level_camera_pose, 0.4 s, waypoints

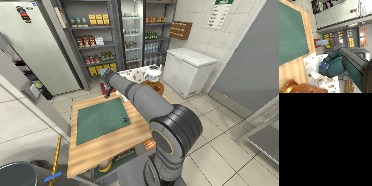R -130 387 480, 37 87 33, -65 0 76, 11, tips 13 26 104, 18 50 105, 3 50 105. Base. Camera 1559, 0 66 75, 100 0 0
R467597370537587533435500576011t500500500i500500500m500500500 B500500500

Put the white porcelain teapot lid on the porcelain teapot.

R489565387537587533434500575000t501510497i499492498m500497499
